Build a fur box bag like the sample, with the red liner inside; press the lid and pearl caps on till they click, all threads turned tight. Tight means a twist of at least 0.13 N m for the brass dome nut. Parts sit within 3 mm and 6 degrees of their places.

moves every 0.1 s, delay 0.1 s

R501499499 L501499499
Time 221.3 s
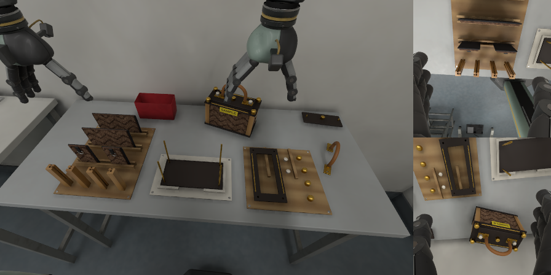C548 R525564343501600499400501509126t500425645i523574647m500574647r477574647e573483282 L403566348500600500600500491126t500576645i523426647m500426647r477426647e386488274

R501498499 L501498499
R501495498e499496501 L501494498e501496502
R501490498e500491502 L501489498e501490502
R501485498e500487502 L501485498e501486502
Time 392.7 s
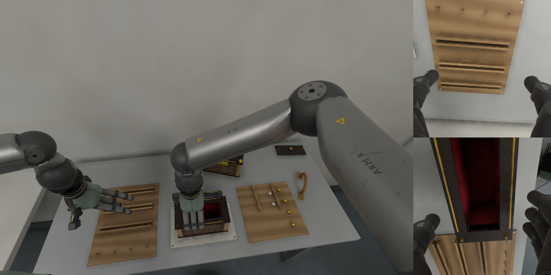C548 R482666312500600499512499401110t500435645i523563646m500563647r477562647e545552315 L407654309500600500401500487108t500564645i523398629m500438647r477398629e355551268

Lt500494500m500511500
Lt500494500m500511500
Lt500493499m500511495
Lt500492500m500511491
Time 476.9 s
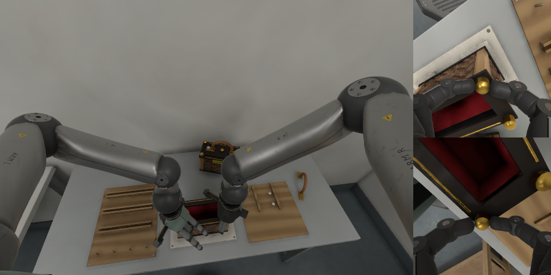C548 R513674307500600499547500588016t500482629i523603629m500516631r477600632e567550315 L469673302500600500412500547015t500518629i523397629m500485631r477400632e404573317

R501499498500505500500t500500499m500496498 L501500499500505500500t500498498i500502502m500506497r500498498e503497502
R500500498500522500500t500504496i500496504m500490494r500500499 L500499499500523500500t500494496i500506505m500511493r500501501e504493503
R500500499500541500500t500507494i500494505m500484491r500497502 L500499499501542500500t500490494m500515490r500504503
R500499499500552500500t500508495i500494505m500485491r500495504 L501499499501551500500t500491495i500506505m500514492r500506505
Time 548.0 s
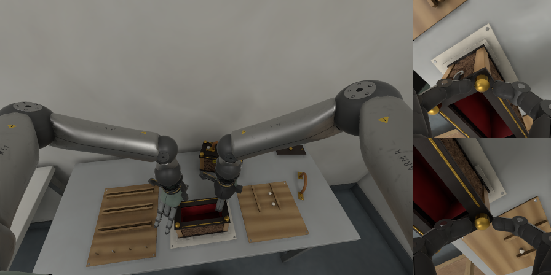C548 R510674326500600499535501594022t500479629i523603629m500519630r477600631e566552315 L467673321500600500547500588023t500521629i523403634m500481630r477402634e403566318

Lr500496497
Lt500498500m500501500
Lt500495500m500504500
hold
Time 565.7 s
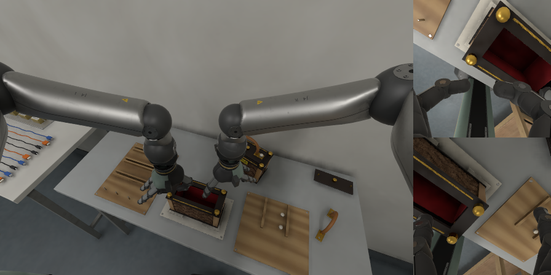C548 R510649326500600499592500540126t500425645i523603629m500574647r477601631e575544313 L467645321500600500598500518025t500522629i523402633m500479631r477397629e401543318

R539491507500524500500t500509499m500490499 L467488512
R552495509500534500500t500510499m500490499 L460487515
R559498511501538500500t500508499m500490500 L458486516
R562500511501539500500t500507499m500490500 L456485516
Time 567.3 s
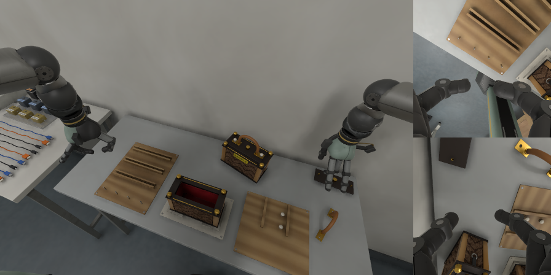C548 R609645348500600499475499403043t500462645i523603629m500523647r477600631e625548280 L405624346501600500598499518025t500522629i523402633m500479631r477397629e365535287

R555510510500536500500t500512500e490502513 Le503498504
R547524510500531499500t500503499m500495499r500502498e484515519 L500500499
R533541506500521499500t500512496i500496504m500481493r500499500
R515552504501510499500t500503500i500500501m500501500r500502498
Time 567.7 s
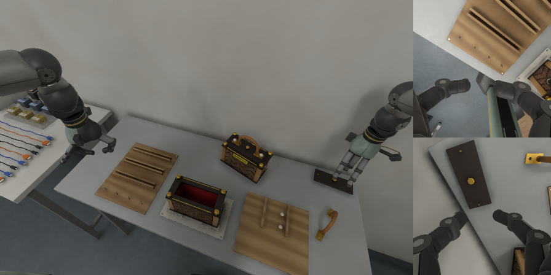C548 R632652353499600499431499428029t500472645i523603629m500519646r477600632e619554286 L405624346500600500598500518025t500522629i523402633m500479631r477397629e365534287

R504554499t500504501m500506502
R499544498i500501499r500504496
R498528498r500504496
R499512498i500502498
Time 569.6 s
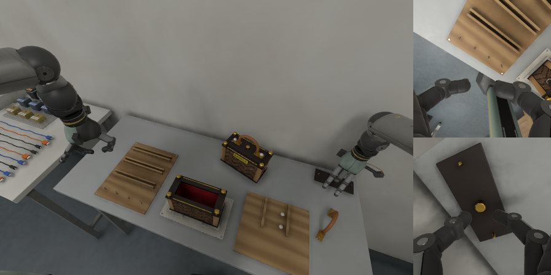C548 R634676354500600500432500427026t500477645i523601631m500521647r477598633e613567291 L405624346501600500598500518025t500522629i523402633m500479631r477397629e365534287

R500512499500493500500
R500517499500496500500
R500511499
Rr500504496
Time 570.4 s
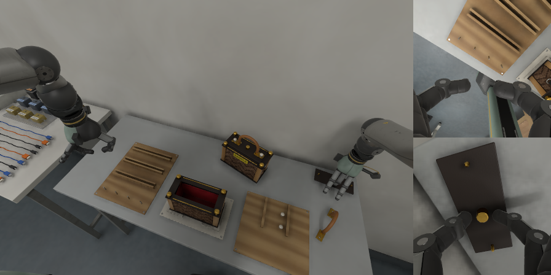C548 R634682354500600500440499420026t500477645i523601631m500521647r477598634e608572294 L405624346501600500598499518025t500522629i523402633m500479631r477397629e365534287

Rt500505500m500496500
Rt500506500m500495500
Rt500506500i500502498m500495500
Rt500506500m500495500
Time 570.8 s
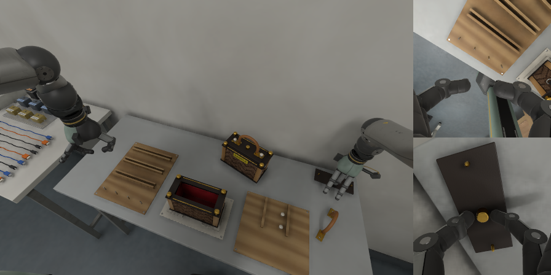C548 R634682354500600500440499420018t500482645i523600631m500517647r477601631e608572294 L405624346501600500598499518025t500522629i523402633m500479631r477397629e365534287

Rt500506500m500495500
Rt500505500m500498500
Rt500506497i500501499m500490496r500499500
Rt500512494i500498501m500480491r500497503
Rt500516491i500495504m500474486r500494505
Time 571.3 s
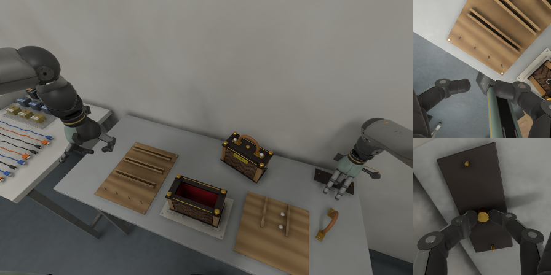C548 R634682354500600500440499420011t500486646i523600632m500515647r477601631e608571294 L405624346501600500598499518025t500522629i523402633m500479631r477397629e365534287

Ri500494504m500475487r500494505
Rt500516492i500496503m500474487r500493505
Rt500516493i500498502
Rr500496503
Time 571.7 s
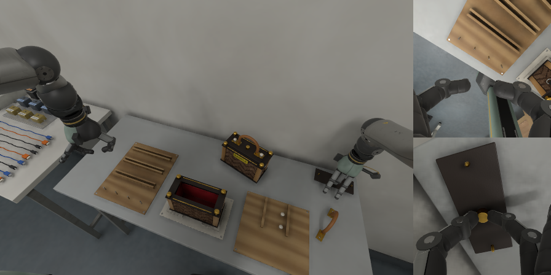C548 R634682354500600500440499420009t500487644i523590639m500513646r477593637e608572294 L405624346501600500598500518025t500522629i523402633m500479631r477397629e365534287

Ri500499500r500495503
hold
R500488498i500497502r500498501
R500471498i500495503r500497502
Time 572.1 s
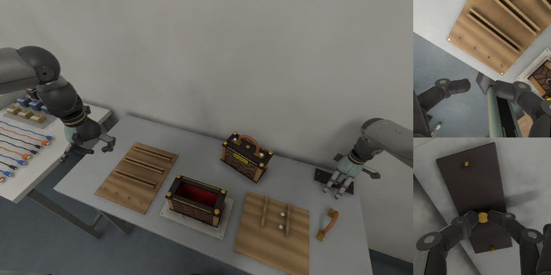C548 R634682354500600500440499420009t500487644i523588640m500513646r477587641e608572294 L405624346501600500598500518025t500522629i523402633m500479631r477397629e365534287

R500456498
R499446498
R498442497i500498501r500499500
R495444497
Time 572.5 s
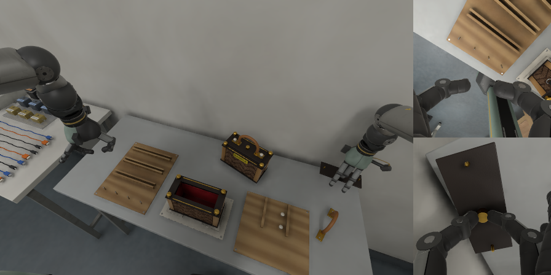C548 R634662354500600500440500420009t500487644i523584643m500513646r477584643e618556287 L405624346500600500598500518025t500522629i523402633m500479631r477397629e365534287

R483452496
R466466492500499500500i500498501r500498501
R454479490500498500500r500496502
R448491489e501490498 Le502500503
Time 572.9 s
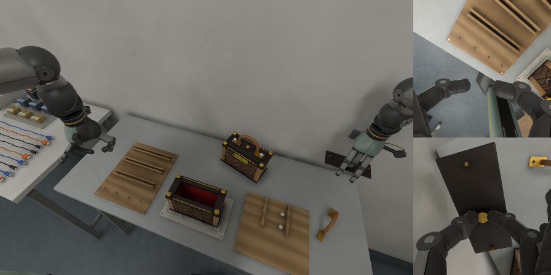C548 R627645353500600500441500419009t500487644i523583643m500513646r477584643e623548282 L405624346500600500598500518025t500522629i523402633m500479631r477397629e365534287

R445497489e496490504
R444499488499499500500e496495506
R444500487e492499510
R446500488500498501500
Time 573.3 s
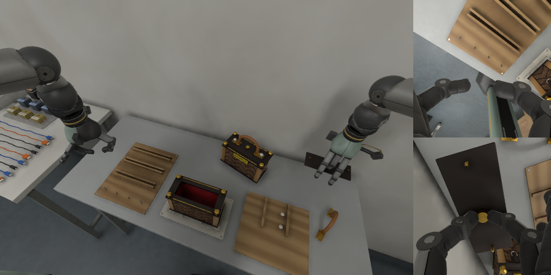C548 R604643348501600500442500418009t500487644i523581644m500513646r477580644e624545281 L405624346501600500598500518025t500522629i523402633m500479631r477397629e365535287

R446499489i500499500r500498500e488496514
R446499488e482491519
R445499488500499500500 Le503496503
R445499488500498500500i500498501r500499500
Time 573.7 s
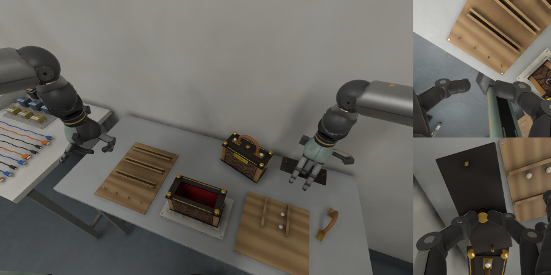C548 R580643343500600500444500417009t500487644i523580644m500513646r477578645e619542287 L405624346500600500598500518025t500522629i523402633m500479631r477397629e365534287

R445499489
R446500489499499501500
R445499488e468495525
R445498488500499500500e464491525
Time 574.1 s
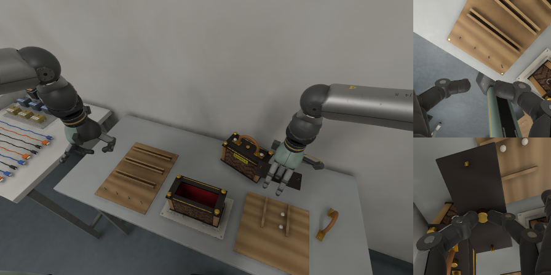C548 R552644337500600499445499416009t500487644i523578645m500513646r477577645e605542299 L405624346501600500598500518025t500522629i523402633m500479631r477397629e366534287

R447498488500498500500e463497523
R447499488e464504521
R446499488500499501500e460504520
R446499489500499501500e452497519
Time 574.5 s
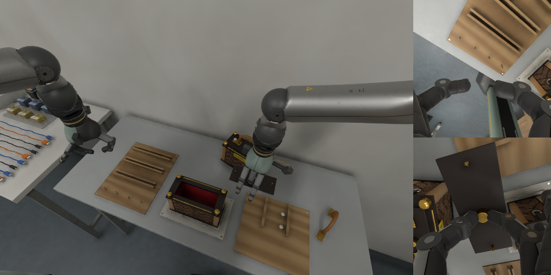C548 R532643333501600499447499415009t500487644i523578645m500513646r477577645e594541306 L405624346501600500598499518025t500522629i523402633m500479631r477397629e366534287

R446499488e451491516
R446499488501498500500
R447500488
R446499488500499501500
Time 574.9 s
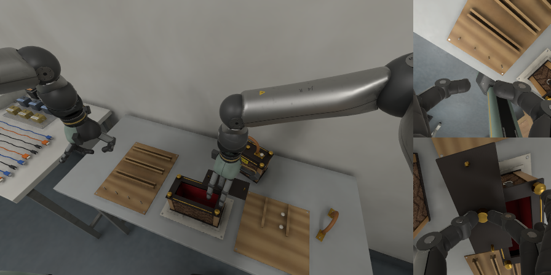C548 R508643328501600499448500414009t500487644i523578645m500513646r477577645e573539313 L405624346501600500598499518025t500522629i523402633m500479631r477397629e366534287

R455503490500499501500
R467511492
R481511495
R494504498
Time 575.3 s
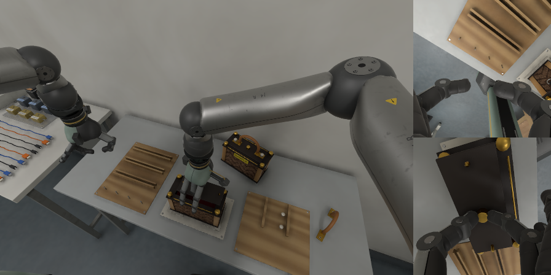C548 R488646324501600499450499414009t500487644i523578645m500513646r477577645e555543316 L405624346501600500598499518025t500522629i523402633m500479631r477397629e367534287

hold
hold
hold
hold
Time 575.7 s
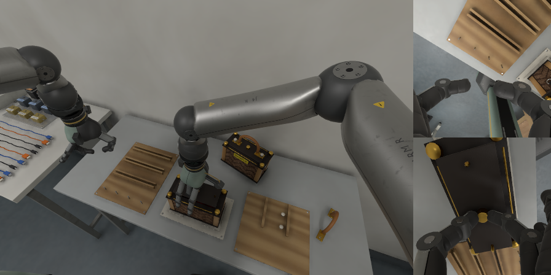C548 R486647323500600499450499414009t500487644i523578645m500513646r477577645e553544316 L405624346501600500598499518025t500522629i523402633m500479631r477397629e366533287

hold
R502499499
hold
hold
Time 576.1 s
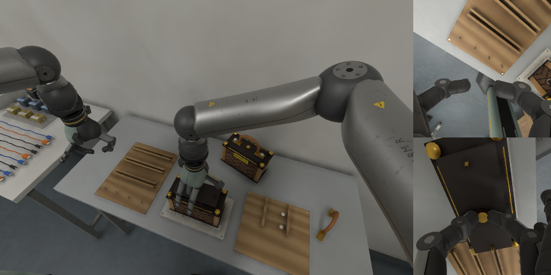C548 R486647323500600499450499414009t500487644i523578645m500513646r477577645e554544316 L405624346501600500598499518025t500522629i523402633m500479631r477397629e366534287

hold
R501500499
R500505499499500500500t500520490m500468482r500501500
R499509499498500500500t500521490m500467481
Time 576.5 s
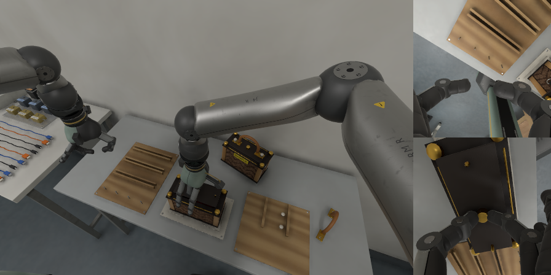C548 R486648324500600499450499414009t500487644i523578645m500513646r477577645e553544316 L405624346501600500598499518025t500522629i523402633m500479631r477397629e366534287

R500506499i500499500
hold
R501499498
hold
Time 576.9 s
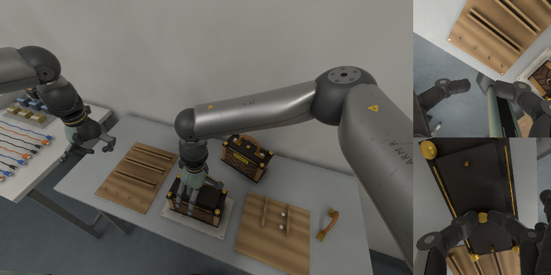C548 R486650324500600497450498414009t500487644i523577645m500513646r477578645e553546316 L405624346501600500598499518025t500522629i523402633m500479631r477397629e366534287

hold
hold
R500500499500500499500
R500502499499500496500
R500503499499500496500
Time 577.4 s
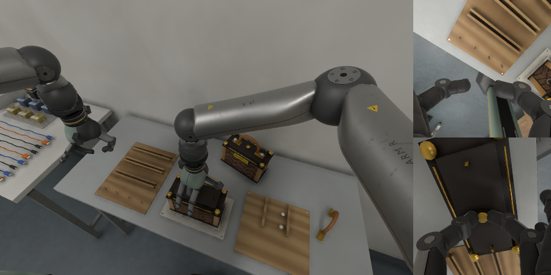C548 R486650324502600497450498414009t500487644i523577645m500513646r477578645e550546316 L405624346501600500598499518025t500522629i523402633m500479631r477397629e366534287

R500503499499500498500
R501503499
R502502499
R501499499
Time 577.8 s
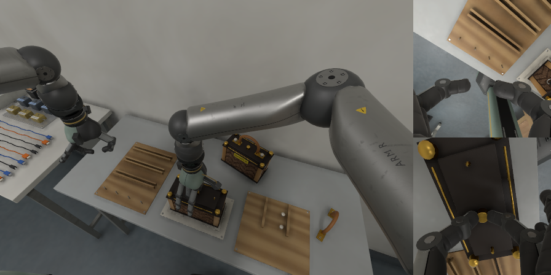C548 R486652324505600496450499414009t500487644i523577645m500513646r477578645e549547316 L405624346501600500598499518025t500522629i523402633m500479631r477397629e366534287

hold
R501499499
hold
hold
hold
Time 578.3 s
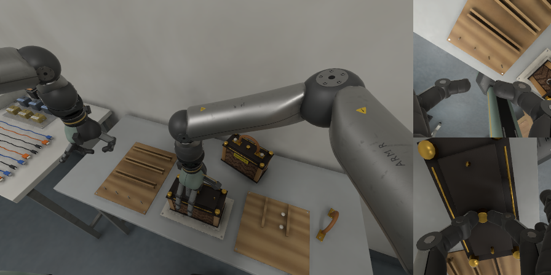C548 R486652324505600496450499414009t500487644i523577645m500513646r477578645e548547316 L405624346501600500598499518025t500522629i523402633m500479631r477397629e366534287

R501501499
R501503499
R501505499
R501507499
R501508498
R501510498
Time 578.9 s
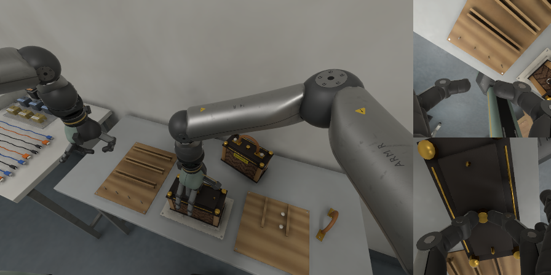C548 R485652324505600496450499414008t500487644i523577645m500513646r477578645e548548316 L405624346501600500598499518025t500522629i523402633m500479631r477397629e366534288

Rt500521489
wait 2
R501503499
R501498499
R501497499
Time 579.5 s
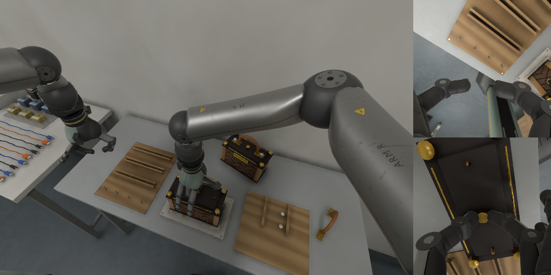C548 R485652324505600496450499414008t500487644i523577645m500513646r477578645e548548316 L405624346501600500598499518025t500522629i523402633m500479631r477397629e366534288

hold
hold
hold
Rt500517492m500474487
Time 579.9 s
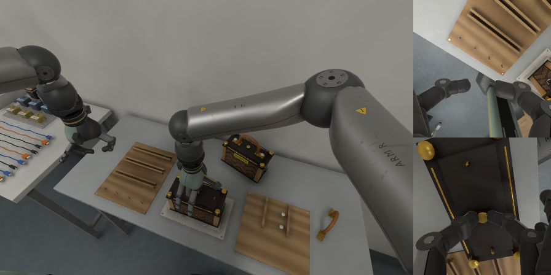C548 R486652323505600496450498414009t500487644i523577645m500513646r477578645e549547315 L405624346501600500598499518025t500522629i523402633m500479631r477397629e366533287

Rt500506498m500491497
Rt500499500m500500501
Rm500501500
R501499498t500500499
Rt500500499m500500499
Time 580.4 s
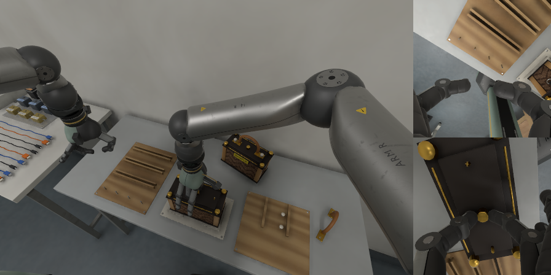C548 R486652324505600496450499414013t500485645i523577645m500515647r477578645e549547316 L405624346501600500598499518025t500522629i523402633m500479631r477397629e366534287

Rt500498499m500502499
Rt500494500i500508496m500505499r500508496
Rt500493500i500516491m500505500r500514493
Rt500495501i500517490r500514492
Ri500516490r500513491
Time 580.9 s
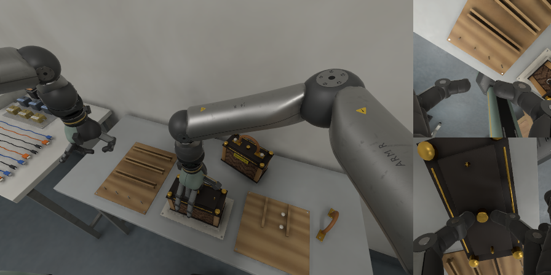C548 R486652323505600496450499414023t500479644i523588640m500520646r477588640e549547316 L405624346501600500598499518025t500522629i523402633m500479631r477397629e366534287

Ri500510493r500511491
Ri500507495r500509493
R501499499
hold
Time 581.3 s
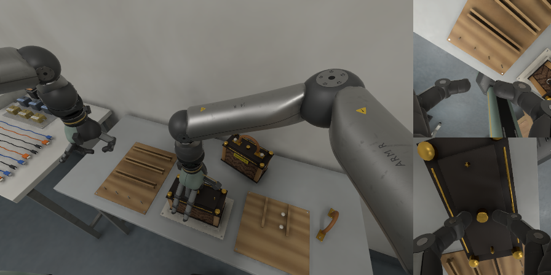C548 R486652323505600496450499414025t500478645i523601631m500521646r477602630e549547316 L405624346501600500598499518025t500522629i523402633m500479631r477397629e366534287

R501497499t500498500i500502498m500502500
R504486499501501500500e500482499
R511477498501504500500m500502500e509474499
R531484495500513500500i500503497e532487500
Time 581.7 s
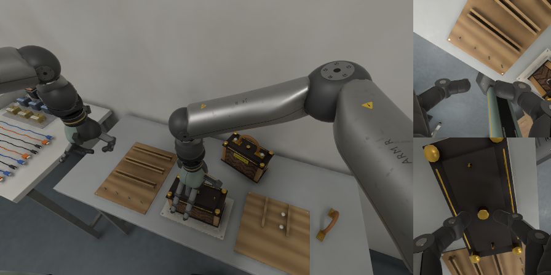C548 R488646323505600497447500415029t500476645i523601631m500522646r477602629e551541315 L405624346501600500598499518025t500522629i523402633m500479631r477397629e367533287

R551497492500521501500e552500499
R563504491500525501500e563504495
R562505491500525501500e560505490
R561504491501525500500e558505485
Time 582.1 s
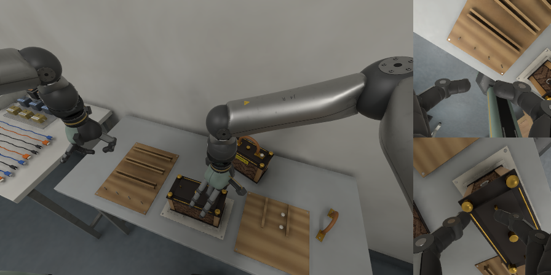C548 R509647321502600495424499435029t500476645i523601631m500523646r477602629e569541314 L405624346501600500598499518025t500522629i523402633m500479631r477397629e366534287

R559503491501525500500e558504480
R561504490501525500500e556504475
R562504490501525500500e555504470
R561504491501525500500e553503466
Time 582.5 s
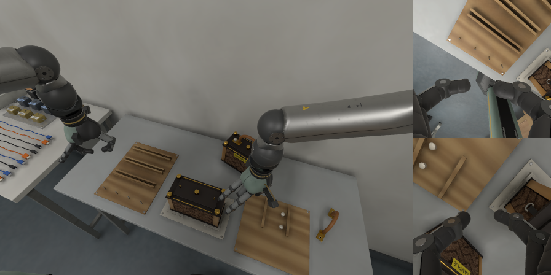C548 R538648317500600497404499472029t500476645i523601631m500523646r477602629e602543302 L405624346501600500598499518025t500522629i523402633m500479631r477397629e366534287

R562505491500525500500e549505462
R561505491500525500500e545504459
R561504491501525500500e542509454
R561503491501525499500
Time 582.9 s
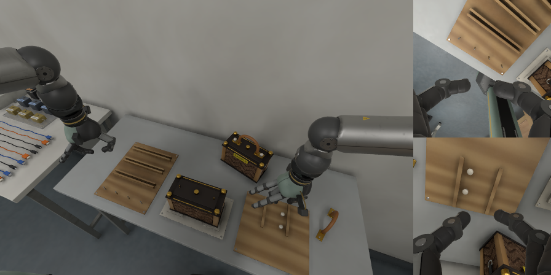C548 R561651315499600497400499506029t500476645i523601631m500523646r477602629e618544288 L405624346501600500598499518025t500522629i523402633m500479631r477397629e366534287

R561504491501525499500
R560504492501525499500
R561505491500526499500
R560506491500525499500e517503460
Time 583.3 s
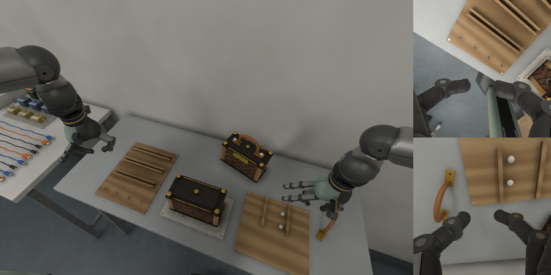C548 R591653311499600499412500547029t500476645i523601631m500523646r477602629e635548262 L405624346501600500598499518025t500522629i523402633m500479631r477397629e366534287

R556509491501523499500e512503466
R539517494501516499500
R521524496500509499500
R508517499
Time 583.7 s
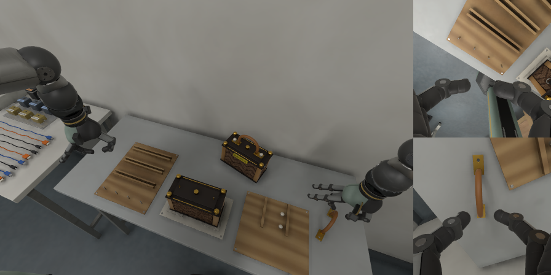C548 R608659309500600499426500567029t500476645i523601631m500523646r477602629e638550252 L405624346500600500598500518025t500522629i523402633m500479631r477397629e365534288

hold
R499499499501500500500
R499499498
hold
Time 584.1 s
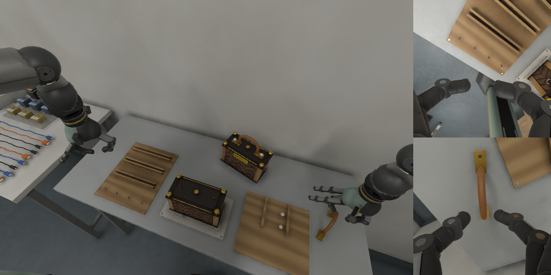C548 R609662309500600500427500569029t500476645i523601631m500523646r477602629e638552252 L405624346501600500598499518025t500522629i523402633m500479631r477397629e366534287

hold
hold
R499500500
R498500500
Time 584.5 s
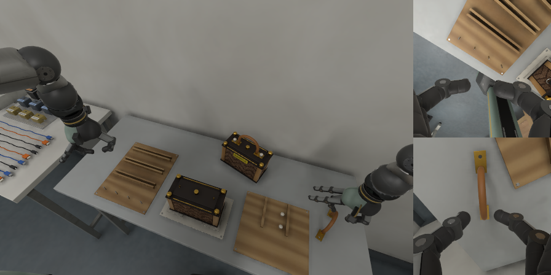C548 R609662309500600500427500569029t500476645i523601631m500523646r477602629e638552252 L405624346500600500598500518025t500522629i523402633m500479631r477397629e366534287

hold
hold
hold
R500507498
R499515497
